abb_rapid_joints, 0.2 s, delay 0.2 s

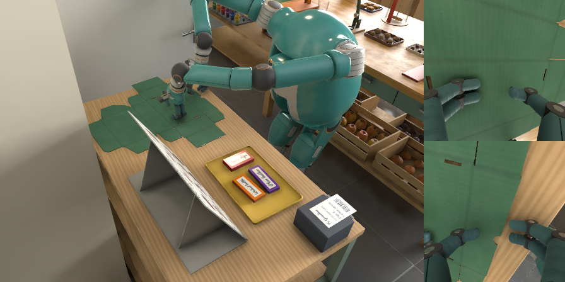R joints 110 76 -106 125 -99 55 49, 436 -207 13, 21 9 -97, -88 -42 -23, 44, tips 0 -31 130, 12 30 131, -12 30 131. L joints 103 12 -79 42 -77 66 -35, 590 -135 13, 6 -35 -93, 12 -93 36, 43, tips 0 31 130, 12 -29 131, -12 -29 130. Torso joints 455. Base. Camera 1040 992 888, -38 -66 -65, -87 48 2
T_ROB_R: MoveAbsJ [110.4,76.3,-105.8,125.4,-99.1,54.9,49.1], vmax, fine, tool0;
T_ROB_R: g_MoveTo 43.7;
T_ROB_R: Set_thumb [0.0,-31.1,129.6];
T_ROB_R: Set_index [11.5,29.7,130.7];
T_ROB_R: Set_middle [-11.5,29.7,130.7];
T_ROB_L: MoveAbsJ [103.4,12.3,-79.0,42.1,-77.3,65.8,-34.6], vmax, fine, tool0;
T_ROB_L: g_MoveTo 42.9;
T_ROB_L: Set_thumb [0.0,30.9,129.7];
T_ROB_L: Set_index [11.5,-29.2,130.6];
T_ROB_L: Set_middle [-11.5,-29.1,130.4];
Set_torso [454.7];
Set_base [0.0,0.0,0.0];

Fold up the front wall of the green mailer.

T_ROB_R: MoveAbsJ [109.6,75.8,-106.0,125.1,-100.0,54.3,49.5], vmax, fine, tool0;
T_ROB_R: Set_thumb [0.0,-30.4,129.1];
T_ROB_R: Set_index [11.5,30.0,130.8];
T_ROB_R: Set_middle [-11.5,30.0,130.8];
T_ROB_L: MoveAbsJ [102.8,11.9,-78.6,41.2,-77.0,65.4,-36.0], vmax, fine, tool0;
T_ROB_L: g_MoveTo 45.8;
T_ROB_L: Set_thumb [0.0,30.7,129.9];
T_ROB_L: Set_index [11.5,-32.1,131.6];
T_ROB_L: Set_middle [-11.5,-32.0,132.2];
Set_base [0.0,0.1,0.0];
